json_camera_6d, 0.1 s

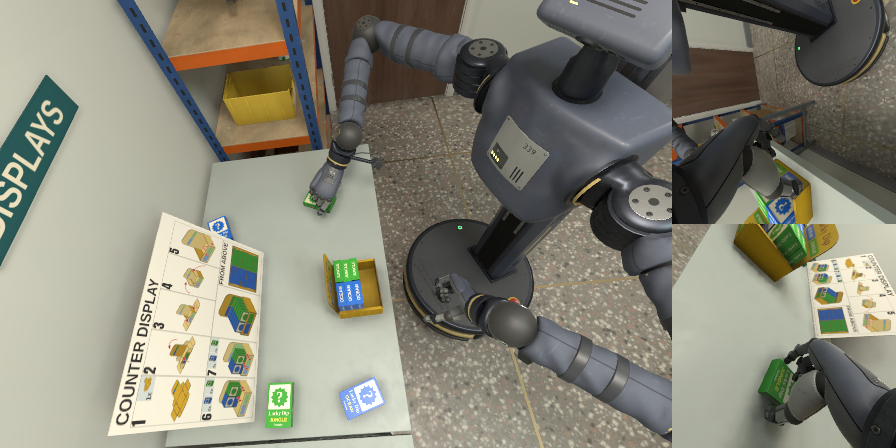R -32 -69 981, -20 37 91, -39 82 -42, 49, tips 15 3 124, 15 90 126, 6 43 74, -10 40 66, -22 39 59. L 227 188 743, -62 36 69, -43 58 -69, 43, tips 15 -7 124, 15 -86 126, 6 -43 74, -10 -40 66, -22 -39 59. Base. Camera 829, -11 -49 -87
{"right": {"position": [-0.032, -0.069, 0.981], "rotation": [0.899, 0.438, 0.018, -0.391, 0.820, -0.417], "gripper": 0.049, "thumb": [0.015, 0.003, 0.124], "index": [0.015, 0.090, 0.126], "middle": [0.006, 0.043, 0.074], "ring": [-0.010, 0.040, 0.066], "little": [-0.022, 0.039, 0.059]}, "left": {"position": [0.227, 0.188, 0.743], "rotation": [0.651, 0.731, 0.204, -0.434, 0.579, -0.690], "gripper": 0.043, "thumb": [0.015, -0.007, 0.124], "index": [0.015, -0.086, 0.126], "middle": [0.006, -0.043, 0.074], "ring": [-0.010, -0.040, 0.066], "little": [-0.022, -0.039, 0.059]}, "base": [0.000, 0.000, 0.000]}

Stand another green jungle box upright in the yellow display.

{"right": {"position": [-0.038, -0.071, 0.984], "rotation": [0.915, 0.396, -0.076, -0.391, 0.824, -0.411], "gripper": 0.049, "thumb": [0.015, 0.003, 0.124], "index": [0.015, 0.091, 0.126], "middle": [0.006, 0.043, 0.074], "ring": [-0.010, 0.040, 0.065], "little": [-0.021, 0.039, 0.059]}, "left": {"position": [0.227, 0.188, 0.743], "rotation": [0.651, 0.731, 0.204, -0.434, 0.579, -0.690], "gripper": 0.043, "thumb": [0.015, -0.007, 0.124], "index": [0.015, -0.087, 0.126], "middle": [0.006, -0.043, 0.074], "ring": [-0.010, -0.040, 0.066], "little": [-0.021, -0.039, 0.059]}, "base": [0.000, 0.000, 0.000]}
